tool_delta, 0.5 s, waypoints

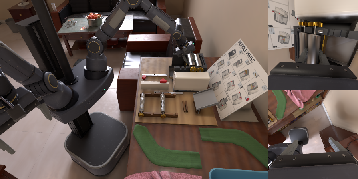R -315 392 256, 0 100 0, -52 0 -86, 110. L 332 652 929, 48 87 -5, -87 48 9, 39. Base. Camera 786, -4 69 72, 100 6 0

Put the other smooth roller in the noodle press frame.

R500500500500500500500 L500500500500500500515 B500500500
